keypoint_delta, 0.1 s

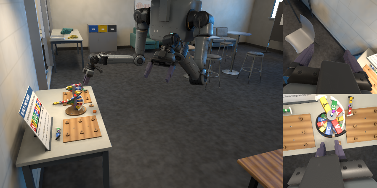R -426 607 1572, -36 93 -5, -38 -10 92, 30. L 81 307 898, -35 65 -67, -89 0 46, 94. Base. Camera 854, 1 40 92, 100 -4 0

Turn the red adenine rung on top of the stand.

R448461520540506491521512482 L500500500 B500500500
